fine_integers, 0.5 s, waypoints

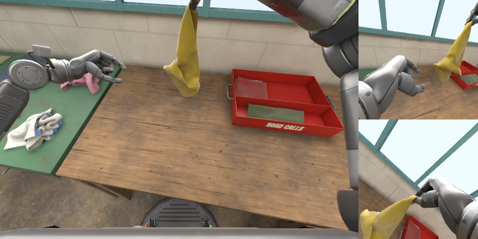R 557 -36 1236, 47 -8 -88, 88 2 47, 0, tips 15 40 125, 16 53 126, 6 45 63, -10 43 56, -22 42 51. L 501 200 1054, 7 -79 -62, -96 11 -26, 22, tips 15 -21 124, 15 -73 125, 7 -43 74, -10 -41 66, -21 -39 59. Base. Head 0 52. Camera 88 2 1370, 58 0 -81, 0 -100 0
55659,-3588,123584,19159,19149,3928,0,1503,3967,12546,1627,5336,12613,623,4477,6277,-1025,4320,5603,-2186,4151,5075,50104,19971,105404,15222,-19344,10089,2217,1459,-2101,12410,1496,-7291,12529,658,-4344,7411,-1016,-4062,6591,-2126,-3922,5937,0,0,0,12,9082

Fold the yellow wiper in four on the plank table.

55634,-3616,123591,19160,19148,3932,59,1790,6517,11525,2103,2859,11536,623,4478,6266,-1061,4276,5585,-2131,4111,5133,50103,19974,105406,15222,-19344,10089,2205,1471,-2083,12411,1491,-7251,12525,576,-4305,7364,-1019,-4059,6597,-2089,-3928,5946,-4,7,5,7,9077
